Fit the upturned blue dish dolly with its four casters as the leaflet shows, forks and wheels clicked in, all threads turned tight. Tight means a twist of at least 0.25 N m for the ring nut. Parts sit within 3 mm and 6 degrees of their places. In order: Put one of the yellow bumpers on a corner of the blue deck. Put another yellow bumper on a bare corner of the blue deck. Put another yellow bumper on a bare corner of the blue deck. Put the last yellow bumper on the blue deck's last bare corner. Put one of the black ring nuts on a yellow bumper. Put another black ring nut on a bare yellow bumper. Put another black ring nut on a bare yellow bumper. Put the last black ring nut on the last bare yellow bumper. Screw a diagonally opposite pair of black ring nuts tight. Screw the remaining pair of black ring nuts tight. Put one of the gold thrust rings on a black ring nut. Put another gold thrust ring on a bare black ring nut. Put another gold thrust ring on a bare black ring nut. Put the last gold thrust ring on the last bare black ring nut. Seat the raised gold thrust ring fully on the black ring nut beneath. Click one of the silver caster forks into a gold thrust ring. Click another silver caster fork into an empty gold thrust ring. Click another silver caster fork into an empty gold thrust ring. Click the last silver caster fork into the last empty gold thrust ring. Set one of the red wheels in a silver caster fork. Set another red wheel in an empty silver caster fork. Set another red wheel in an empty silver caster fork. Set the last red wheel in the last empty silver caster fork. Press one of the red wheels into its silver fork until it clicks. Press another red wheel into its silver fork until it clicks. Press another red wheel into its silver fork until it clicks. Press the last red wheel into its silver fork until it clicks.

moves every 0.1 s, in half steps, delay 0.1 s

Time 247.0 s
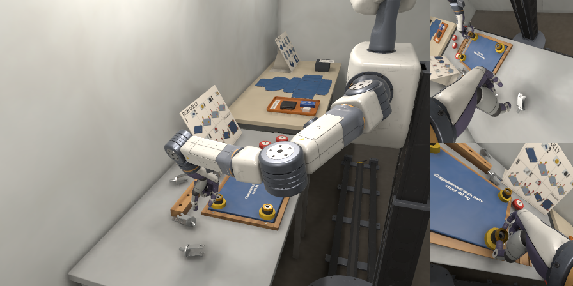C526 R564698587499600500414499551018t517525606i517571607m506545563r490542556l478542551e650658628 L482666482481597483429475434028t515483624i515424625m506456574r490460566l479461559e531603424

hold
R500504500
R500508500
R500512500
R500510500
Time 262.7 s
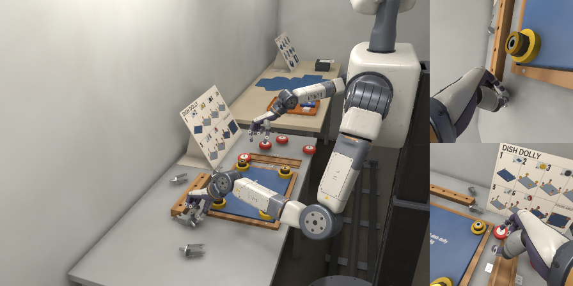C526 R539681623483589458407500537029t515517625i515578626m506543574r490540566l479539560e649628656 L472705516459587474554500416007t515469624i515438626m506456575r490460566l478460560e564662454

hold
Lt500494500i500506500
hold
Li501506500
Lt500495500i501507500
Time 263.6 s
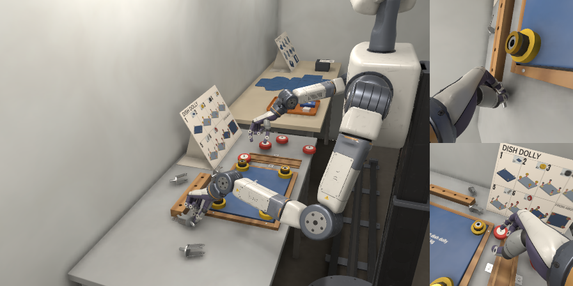C526 R539681623483589458407500537029t515517625i515578626m506543574r490540566l479539560e649628656 L472705516459587474554500416000t515463625i516446626m506456575r490460566l478460560e564662453

Lt503478490i504520490l501500497
Lt503476490i503517492m500500497r500500497
Lm500500497r500500497l500500498
Lt503478491m500500497r500500497l500500498
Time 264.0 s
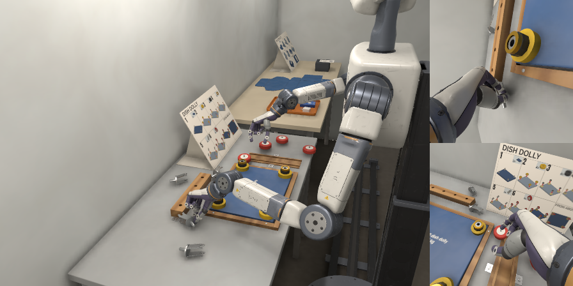C526 R539681623483589458407500537029t515517625i515578626m506543574r490540566l479539560e649628656 L472705516459587474554500416000t515462624i517448626m506456572r490460563l479460557e564662453

Lt503479491m500500497r500500497l500500498
hold
L500482502i504519491m500500497r500499497l500499498
L504450502502502498500
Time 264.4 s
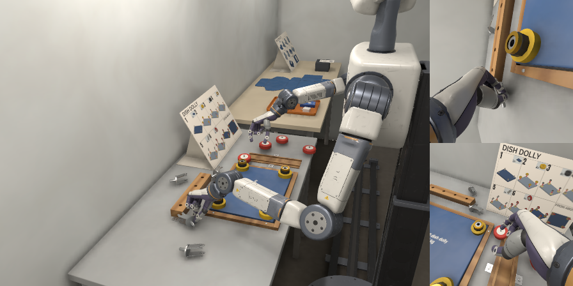C526 R539681623483589458407500537029t515517625i515578626m506543574r490540566l479539560e649628656 L472705516459587474554500416000t515461624i516447626m506456568r490460560l479460554e564662453

L519422512511508491500
L547414529526518481500t504481492i504520491m500500497r499499498l500499498
L574420544539528470500
L587430551546534463500e496482461
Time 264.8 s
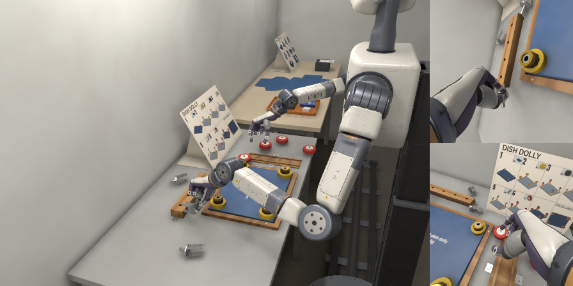C526 R539681623483589458407500537029t515517625i515578626m506543574r490540566l479539560e649628656 L477691520464592486548505412000t514461624i516447626m506456565r490459557l478459552e562660449

Re498492504 L591442556549536457500m500499498r500499499e497486474
L592456560547536453500e497494490
L590472560546538448500e497500506
L588492558542536448500
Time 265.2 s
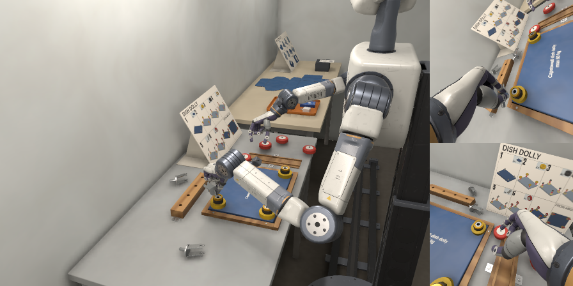C526 R539681623483589458407500537029t515517625i515578626m506543574r490540566l479539560e649627657 L496681532492598520530522407000t514461624i516447626m506455562r490458556l478458551e562657444

L581510555535534449500
L575524554529530453500
L567530549525528454500
L562536545520524458500
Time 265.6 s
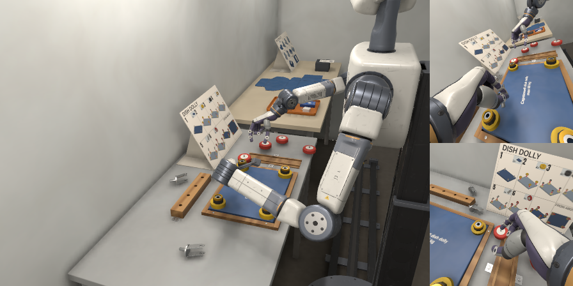C526 R539681623483589458407500537029t515517625i515578626m506543574r490540566l479539560e649627657 L512683543529588539520534408000t514461624i516447626m506455562r490458556l478458551e562660449

L551538535516520465500
L537542528513516475500
L524544519508510485500
L511544509
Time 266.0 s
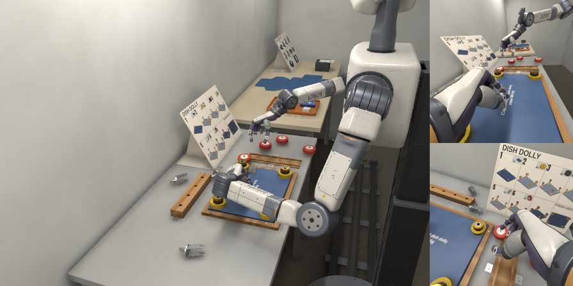C526 R539681623483589458407500537029t515517625i515578626m506543574r490540566l479539560e649627657 L523690550552575542515540410000t514461624i516447626m506455562r490458556l478458551e563663457

L504538502
L500530498500500500500
L500518498
hold
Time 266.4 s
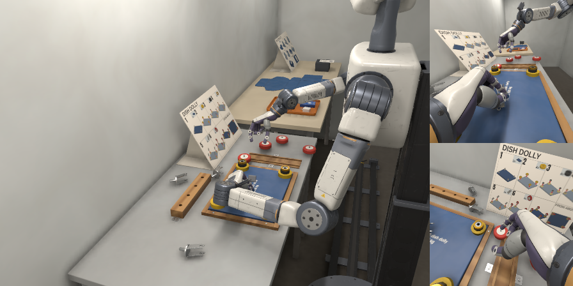C526 R539681623483589458407500537029t515517625i515578626m506543574r490540566l479539560e649627657 L524697550554573542515540410000t514461624i516447626m506455562r490458556l478458551e563664461

hold
hold
R491506473494492499500 L500500500t503490497i502510496
R480512444490484501500 Lt499500500i500501500
R469518410484476502500 Lt500502500i500498500
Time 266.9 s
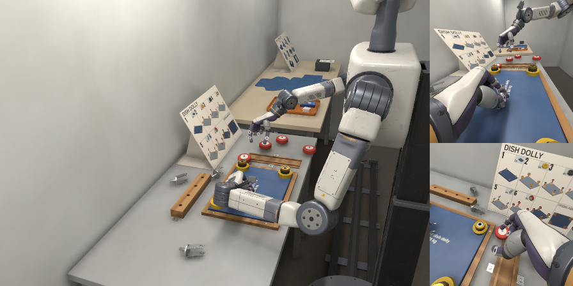C526 R538681620485588456406501535029t515517625i515578626m506543574r490540566l479539560e649628657 L524697550553574542515540410000t515461624i516446626m506455562r490458556l478458551e563664461

R463524396482472502500 L496496498t500504500i500496500
R460526385480468502500 L485472490t500507500i499492499m500500502r500501502l500501501
R458524385480468502500 L470446475500498500500t501508500i499491499m500503504r500503503l500501504
R460524385479468504500 L455436447498488496500t501504500i499494500m500500506r500501506l500501503
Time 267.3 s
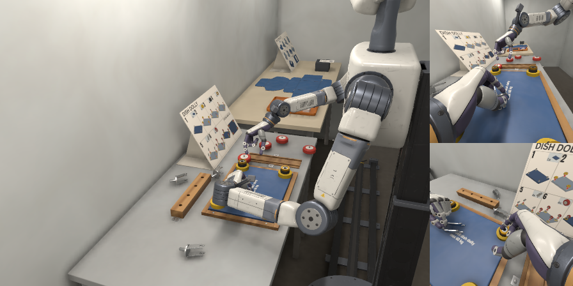C526 R530686597494581442401503514029t515517625i515578626m506543574r490540566l479539560e635639650 L521692548553574542516540410005t514468624i516439625m506456564r490459558l478459553e562663459

R461524389481470504500 L446448420495478491500i500498500m500501508r500501504l501501506
R464522398484472502500 L436476397493468487500i500501500r500500503l501501504
R469518412486476503500 L431500388492464485500m500500505r500500502l501501504
R475514433488480503500 L428516382492462483500r500500502
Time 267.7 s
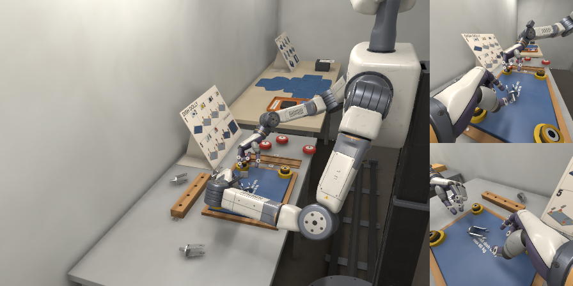C526 R524690577505574433400501494029t515517625i515578626m506543574r490540566l479539560e622647642 L509686531550572548535535413007t515469624i516437625m506457572r490460562l479461558e562660448

R483510452490486501500 L428518382492462485500m500500502r500500502
R491506473 L428518382492462485500r500500502
R497502490498498500500 L430516384490462485500r500500502
L430516382490462485500
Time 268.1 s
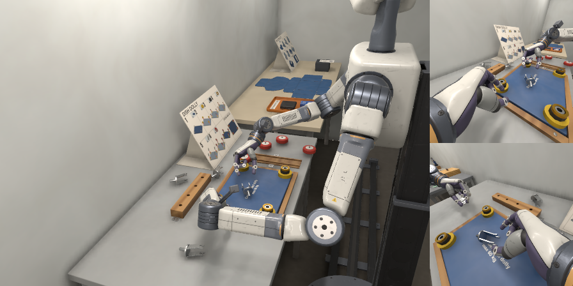C526 R521691571509571430401500488029t515517625i515578626m506543574r490540566l479539560e617649638 L497689512545570556556527421007t515469624i516438625m507457574r490460565l479461559e563657441

L432516382489462487500
L430516384491462487500
L430516384490462485500
L430516384490462485500
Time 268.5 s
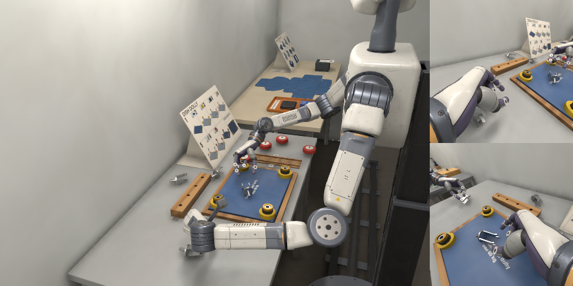C526 R521691571508571430401500488029t515517625i515578626m506543574r490540566l479539560e617649638 L483692490537570562576516437007t515469624i516438625m507457574r490460566l479461559e562652435

L432516384490462485500
L437514395491464487500
L443512408493468489500
L457510429493476491500
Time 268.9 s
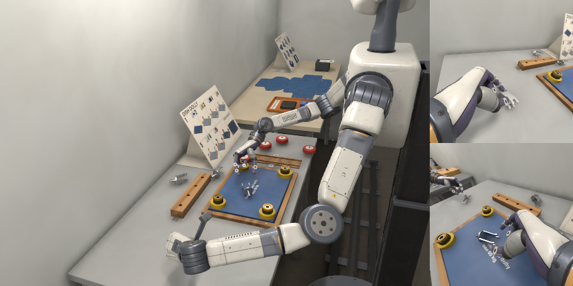C526 R521691571508571430401500488029t515517625i515578626m506543574r490540566l479539560e617649638 L470695469528570566590504457007t515469624i516438625m507457574r490460566l479461559e557647432

L469508449495484493500
L483504472496490498500
hold
L498500500
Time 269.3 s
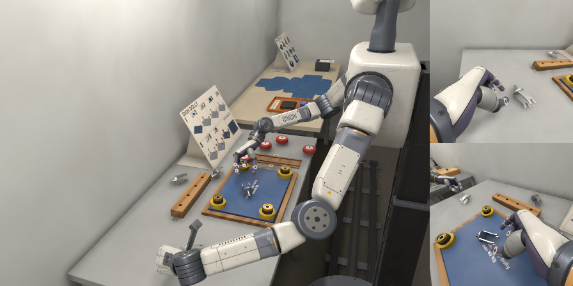C526 R521691571508571430401500488029t515517625i515578626m506543574r490540566l479539560e617649638 L464696460524571566594500466007t515469624i516438625m507457574r490460566l479461559e552644432

hold
hold
hold
R498510478500498498500
R497518455500496496500
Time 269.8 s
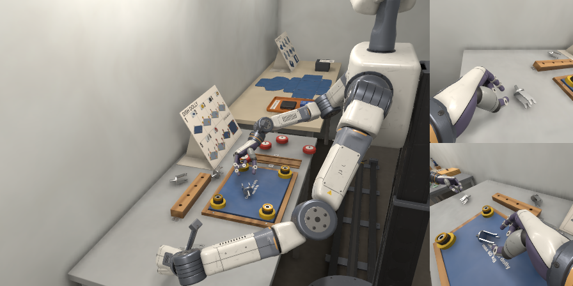C526 R521692570509571430401500488029t515517625i515578626m506543574r490540566l479539560e617649638 L464696460523571566594500466007t515469624i516438625m507457574r490460566l479461559e552644432

R498524441501496494500
R497526447
R500528458502498496500
R504528466
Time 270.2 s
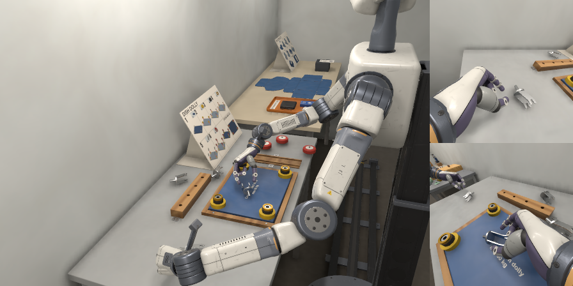C526 R521696561512571431401503486029t515517625i515578626m506543574r490540566l479539560e613652633 L464696460524571566594500466007t515469624i516438625m507457574r490460566l479461559e552644432

R504522476
R504520482
R501510490
hold
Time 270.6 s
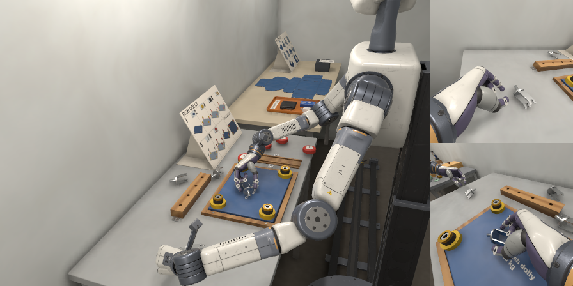C526 R522700556513571431401504485029t515517625i515578626m506543574r490540566l479539560e612654630 L464696460523571566594500466007t515469624i516438625m507457574r490460566l479461559e552644432

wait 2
Rt500512500i500487500
hold
Rt500512500i500486500
Rt500502499i500495499
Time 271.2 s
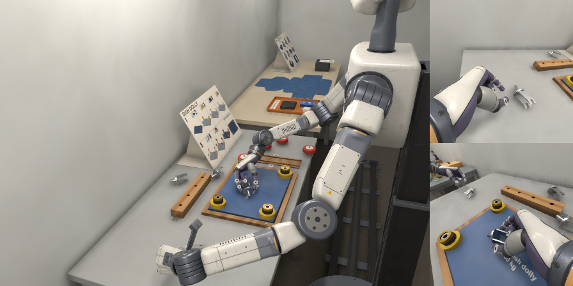C526 R521700556513571431401504485016t515525625i515569626m506543574r490540566l479539560e612654630 L464696460523571566594500466007t515469624i516438625m507457574r490460566l479461559e552644432

Rt500506498i501491497m500500499r500501499l500500499
Rt501513496i502484495m500500497r500500497l500500498
Rt502520495i503481494l500500497
Rt502520495m500500497r500500497
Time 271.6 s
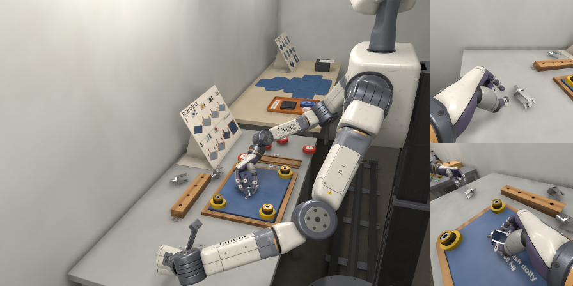C526 R521700556513571431401504485015t515525624i515566625m506543573r490540565l479539559e612654630 L464696460523571566594500466007t515469624i516438625m507457574r490460566l479461559e552644432

Rm500500497r500500497l501501497
Rm500500497r500500497
Rm500500497r500500497l501501498
Rm500500497r500500497l500500498
hold
R500494500m500500497r500501497l500500498
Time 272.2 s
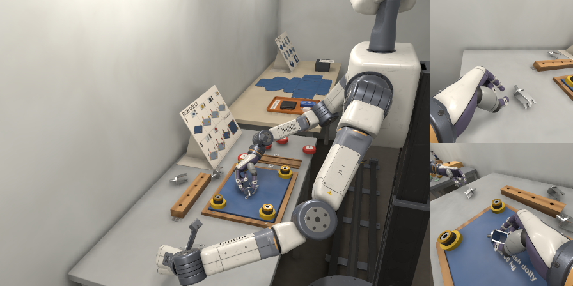C526 R521700556513571431401504485014t515525624i515566625m506543568r490540560l479540554e612654629 L464696460523571566594500466007t515469624i516438625m507457574r490460566l479461559e552644432

R500466504502502500500
R501434512508504501500
R500416538530510503500m500501498r500501499l500501499
R501418564554518506500
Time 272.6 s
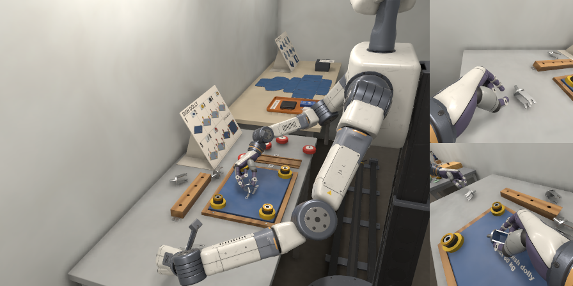C526 R521695557512573432401504487014t515525624i515566625m506543565r490541557l479540552e612653632 L464696460524571566594500466007t515469624i516438625m507457574r490460566l479461559e552644432

R499424586572526506500
R496436594580530502500m500501499r499501499l500501499
R494448598585532499500
R492462598585532495500
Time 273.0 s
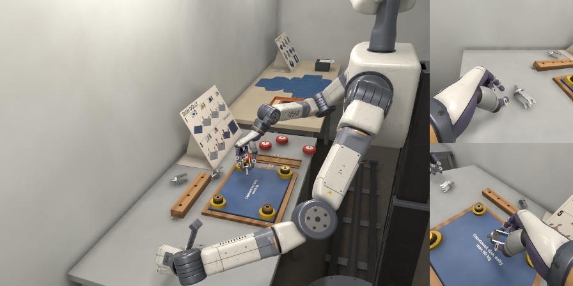C526 R521681573503594466400504503015t515525624i515566625m506545563r490541557l478541551e610646638 L464696460523571566594500466007t515469624i516438625m507457574r490460566l479461559e552644432

R492480596584532489500
R492496596582532484500
R493510588576528482500e434476477
R494520580566524481500e444480476
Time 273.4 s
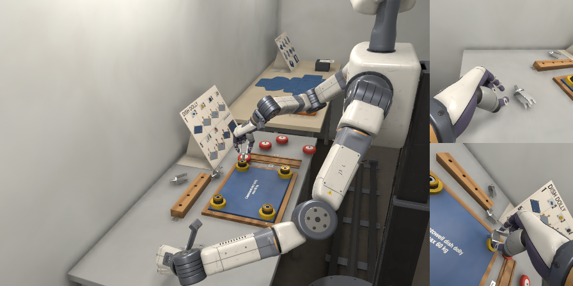C526 R520677595508597524404501528015t515525624i515566625m506545563r490542556l478542551e596640636 L464696460523571566594500466007t515469624i516438625m507457574r490460566l479461559e552644432

R496534556546516487500e468492483
R501544530523508492500
R503536510
R502518502
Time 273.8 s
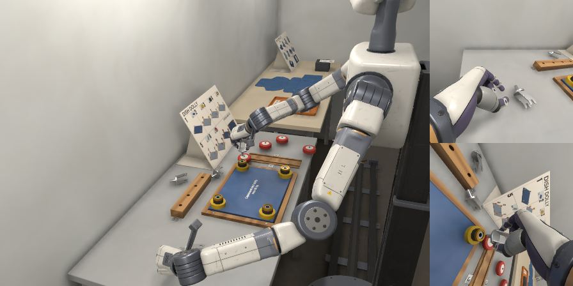C526 R520681606518587546407500537015t515525624i515566625m506545563r490542556l478542551e592640634 L464696460524571566594500466007t515469624i516438625m507457574r490460566l479461559e552644432

R502506500
hold
hold
hold
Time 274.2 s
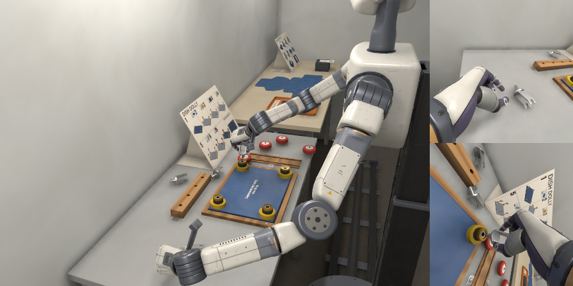C526 R520684606519586547407500537015t515525624i515566625m506545563r490542556l478542551e593640633 L464696460523571566594500466007t515469624i516438625m507457574r490460566l479461559e552644432

hold
R498500498500502500500
R497500494498506498500
R493500491498508496500
R493502489496508496500
R495504493498506498500
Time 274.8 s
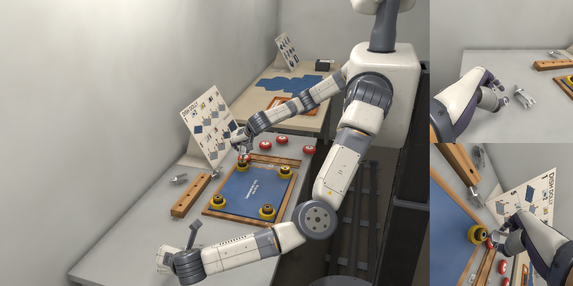C526 R519684605522586545409502541015t515525624i515566625m506545563r490542556l478542551e591641631 L464696460523571566594500466007t515469624i516438625m507457574r490460566l479461559e552644432

R498506498
R500510500
R500512498
R500512500
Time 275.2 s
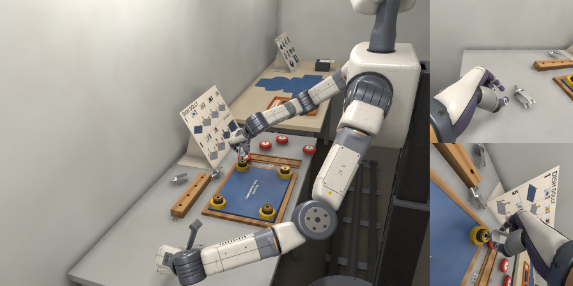C526 R519685604523587544410503543015t515525624i515566625m506545563r490542556l478542551e590641630 L464696460523571566594500466007t515469624i516438625m507457574r490460566l479461559e552644432

R500512500t503519495r500501500
R500512500
R500512500
R500514498
